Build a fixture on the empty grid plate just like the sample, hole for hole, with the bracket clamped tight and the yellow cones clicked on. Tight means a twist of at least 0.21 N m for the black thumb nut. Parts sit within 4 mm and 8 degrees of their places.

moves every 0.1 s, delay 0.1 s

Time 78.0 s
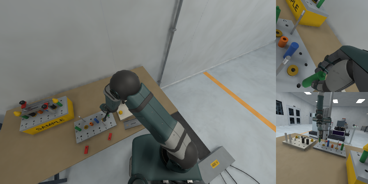C554 R430692337500600500420500560014t516530624i524560625m507558626e484559301 E500554

R499503498
hold
hold
hold
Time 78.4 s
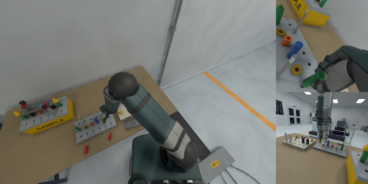C554 R429693336500600500420500560014t516530624i524560625m507558626e483560301 E500554

R500501500501499500500
R501502501503497500500
R501502501503497500500
R501502500
R500503500
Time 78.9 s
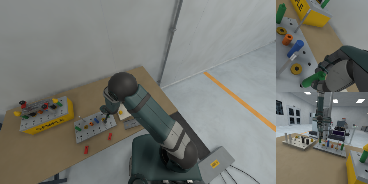C554 R429694336500600503418499557014t516530624i524560625m507558626e483561301 E500554

R500503500
R500503500
R500504500
R500505500
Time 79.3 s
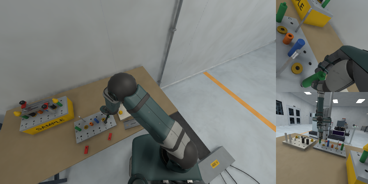C554 R429696336500600503418499557014t516530624i524560625m507558626e482562301 E500554

R501506500
R501506500
R500506500
R500505500
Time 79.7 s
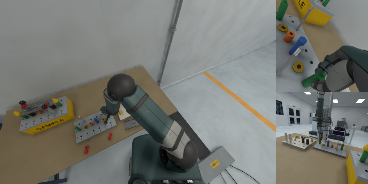C554 R429698336500600503418499557014t516530624i524560625m507558626e481564302 E500554

R500504499
hold
hold
hold
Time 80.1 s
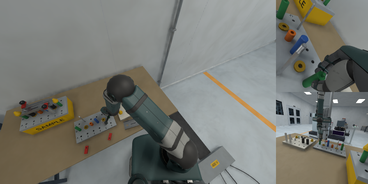C554 R429699336500600503418499557014t516530624i524560625m507558626e481565302 E500554

R500501500t500512497i499494498m499494497
Rt500504499i500498499m500498499
Rt500499500i500501500m500501500
Rt500497500i500503500m500503500
Rt500495500i500505500m500505500
Rt500491500i500510500m500513500
Rt500495500i500508500m500510500
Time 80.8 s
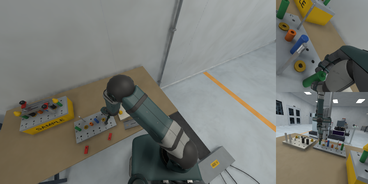C554 R429700336500600503418499557023t515526624i524564625m507563626e480565303 E500554

Rt500499500i500504500m500505500
R500498500
R500489500
R501478501
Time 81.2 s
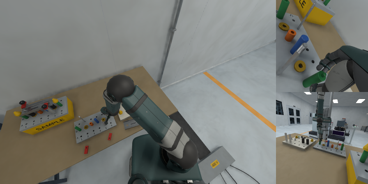C554 R429699336500600503418499557033t515523624i524570625m507571626e481564302 E500554

R505473505500501500500
R511474511500503500500
R520480522500507500500
R529486531499510500500
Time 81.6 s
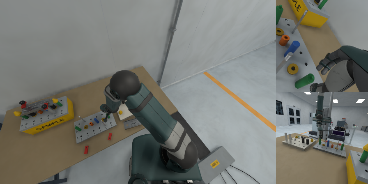C554 R432688339500600503420498560032t515523624i524570625m507571626e488556301 E500554

R534490538499511500500
R537492541500512500500
R538493542500512500500
R538493542499512500500
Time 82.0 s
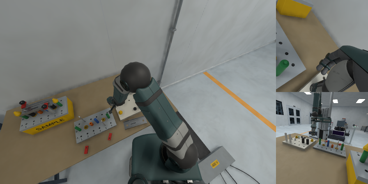C554 R446684355500600502431498572032t515523624i524570625m507571626e497553307 E500554

R539493542499512500500
R539494543500512500500
R539494542500511500500
R539495542500511500500
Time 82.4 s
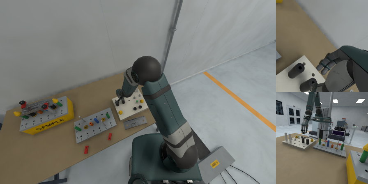C554 R462682372500600501445499584032t515523624i524570625m507571626e506553313 E500554

R539496542500511500500
R539497542500511500500
R540499542500511500500
R539501541500510500500
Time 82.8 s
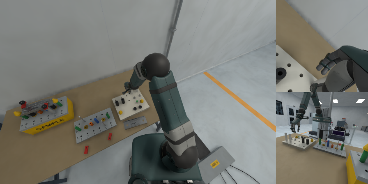C554 R477680390500600500459500591032t515523624i524570625m507571626e514555320 E500554

R536504539500509500500
R532507534500508500500
R523511523500505500500
R513512513501503500500
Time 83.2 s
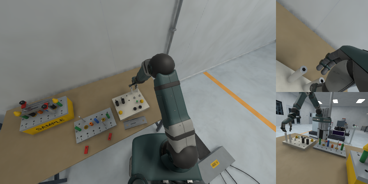C554 R491682405500600499472500596032t515523624i524570625m507571626e519561326 E500554

R507510505
R503506502
R501503501
R501501500
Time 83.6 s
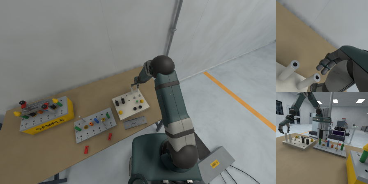C554 R493686407500600500473500596032t515523624i524570625m507571626e519564328 E500554

hold
hold
R499508500
R498517500
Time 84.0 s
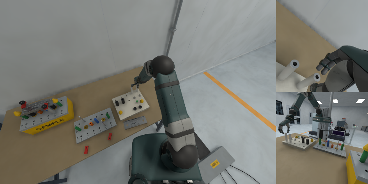C554 R493687407500600500473500596032t515523624i524570625m507571626e519565329 E500554

R498522500
R499519501
R500511500
hold
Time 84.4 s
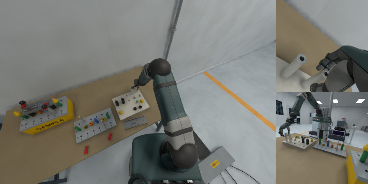C554 R493695407500600500473500596032t515523624i524570625m507571626e518570332 E500554

R500500500
hold
Rt500506500i500495500m500494500
hold
Rt500506500i500495500m500494500
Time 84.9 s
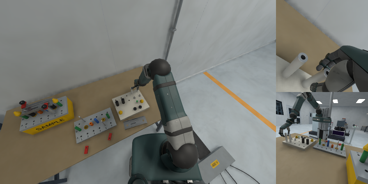C554 R493695407500600500473500596024t515527625i524567625m507566626e518570332 E500554

Rt500505500i500495500m500494500
Rt500504500i500495500m500494500
Rt500505500i500495500m500494500
Rt499500500i500495500m500499499
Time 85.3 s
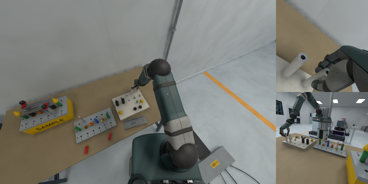C554 R493695407500600500473500596015t516531625i524561626m507560626e518570332 E500554

Ri500494500
Rt500507498i499498499m499496498
Rt501513496i499498498m499493498
R500499500
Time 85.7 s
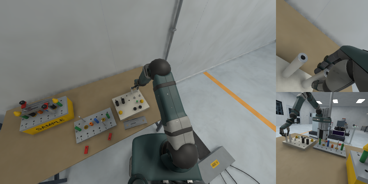C554 R493695407500600500473500596013t515532624i524560625m506559625e518570332 E500554

R500492500i499496499
R500482499t501510498
R499472497
R496465494499499500500t501511497i499495498
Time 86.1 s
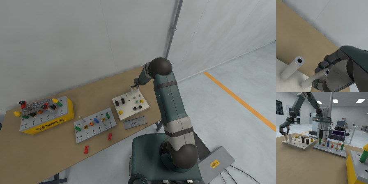C554 R493688407500600500473499596012t515532625i524560626m506559626e519565329 E500554

R490460488499497500500t501512496i499494498m500493497
R485457481500496500500t501514496
R481460475500495500500m500492497
R478466471500494500500
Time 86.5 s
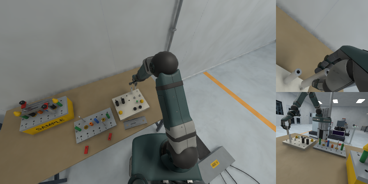C554 R487671400500600501468499595012t515533625i524560625m506559626e519552319 E500554

R473478466499493500500
R468488460499491500500
R465493456499490500500
R464494455499490500500
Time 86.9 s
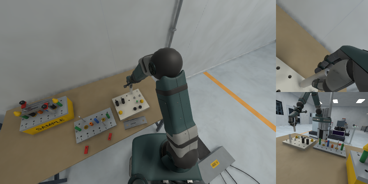C554 R475664383500600500456500590012t515533625i524560625m506559626e515544308 E500554

R464495455500489500500
R464495455500489500500
R463495454499489500500
R462496454499488500500
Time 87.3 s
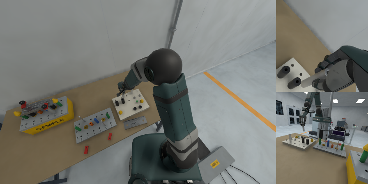C554 R461662365500600500442500582012t515533625i524560625m506559626e511540299 E500554

R463497454500488500500
R463498454500488500500
R462497453499488500500
R463498453499488500500
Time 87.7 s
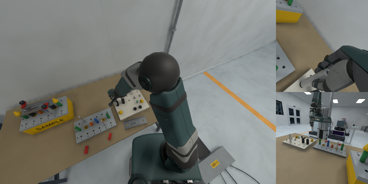C554 R446661346500600500429500570012t515533625i524560625m506559626e507538291 E500554

R463498453500487501500
R463499453500487501500
R464500455499488500500
R467501459499489500500
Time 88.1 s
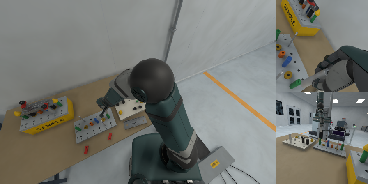C554 R431660328500600500417500556012t515533625i524560625m506559626e501537285 E500554

R476505469500492501500
R485509479500495501500
R492509489t501513496m499491496
R496506495
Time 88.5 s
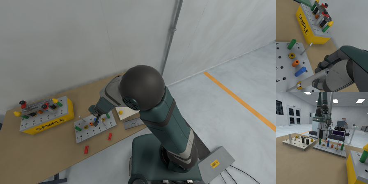C554 R424663319500600500412500548012t515533625i524560625m506559626e497539283 E500554

hold
R500501499500500500500
hold
hold
R500499499500499500500
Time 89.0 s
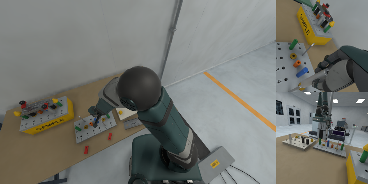C554 R424664318500600500412500548012t516533625i524560625m506558626e496540283 E500554

R501500499503497500500
R502501498505494501500
R502503499
R501503499
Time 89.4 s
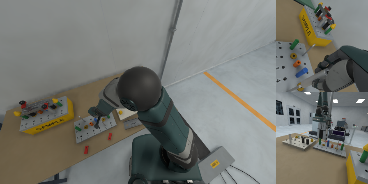C554 R425665318499600505410497543012t516533625i524560625m506558626e496540283 E500554

R500503500
R500503500
R500503500
R500503500
